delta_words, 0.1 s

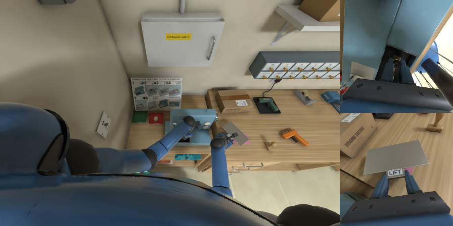R 413 822 314, 64 65 41, 54 0 -84, 44. L 113 864 346, 0 100 0, 21 0 -98, 19. Base. Head 15 57. Camera 1744, 0 84 54, 100 0 0

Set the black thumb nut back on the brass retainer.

R right 0 tipaway 0 close 10 L left 1 down 1 close 19 B500500500 E500500
